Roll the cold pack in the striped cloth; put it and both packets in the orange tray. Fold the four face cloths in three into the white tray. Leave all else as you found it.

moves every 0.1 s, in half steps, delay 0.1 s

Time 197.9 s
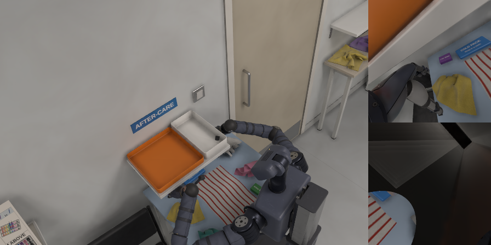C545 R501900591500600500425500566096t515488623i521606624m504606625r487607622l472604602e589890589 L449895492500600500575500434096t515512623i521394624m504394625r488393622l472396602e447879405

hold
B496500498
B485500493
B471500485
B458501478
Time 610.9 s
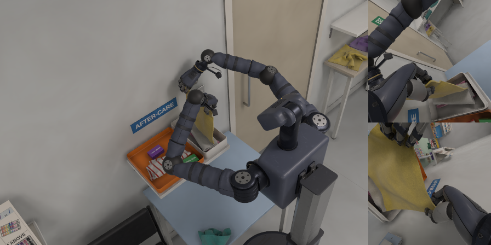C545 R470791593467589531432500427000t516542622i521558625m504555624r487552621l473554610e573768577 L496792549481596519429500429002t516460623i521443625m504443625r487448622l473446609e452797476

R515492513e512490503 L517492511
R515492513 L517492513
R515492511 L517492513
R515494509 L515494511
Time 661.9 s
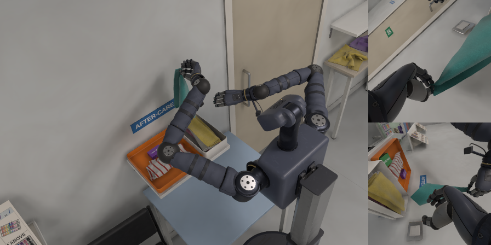C545 R512799569445565553417465457037t515521624i521573625m504573625r487573622l473575610e631782588 L468745574421508561439479424002t515458622i521443624m504440625r487444622l472442609e453763466

R509502523464498506500 L500496500500506500500
R507504520466498506500 L500496500500506500500
R507504520466496506500 L500496500500506500500
R505504520464496506500 L500496500500506500500
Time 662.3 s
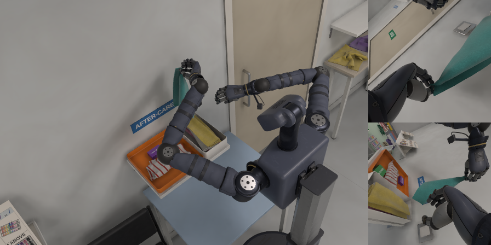C545 R514800573441574533420451466037t515521624i521573625m504573625r487573622l473575610e638785586 L469744574424508565435479427002t515458622i521443624m504440625r487444622l472442609e452764465

R505502518464498506500t500499500m500501500r500501500l500501500 L500496500500508500500
R503504518466498506500 L500496500500506500500
R501506518466496506500 L500496500498506500500
R501504516464498506500 L502496502498506500500
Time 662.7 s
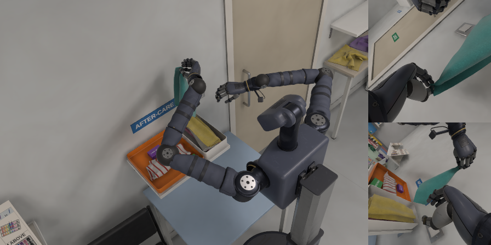C545 R514801577438578511422440479038t514521624i521573625m504573625r487574622l473576610e642786585 L469743575427508568432479430002t515458622i521443624m504440625r487444622l472442609e451764464

R499504516464498504500 L502496502500506500500
R499506516466498504500 L502496500500506498500
R497506514466498506500 L500496500500506498500
R495506512464498506500 L500496500500506500500
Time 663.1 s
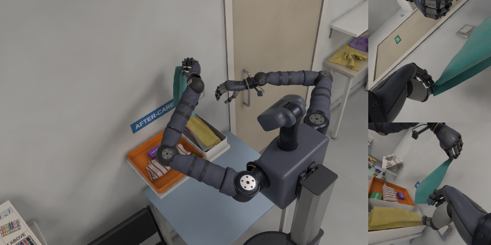C545 R514802579435575489425435495038t514520624i521573625m504574625r487574622l473576610e642792585 L469742575431509571429479433002t515458622i521442624m504440625r487444622l472442609e451765463

R493506512464498504500e488526503 L500496500500506500500
R493508512466498504500 L500496500500506500500
R493508510466498504500 L500496500500508500500
R491510509464500502500 L500494500500508500500
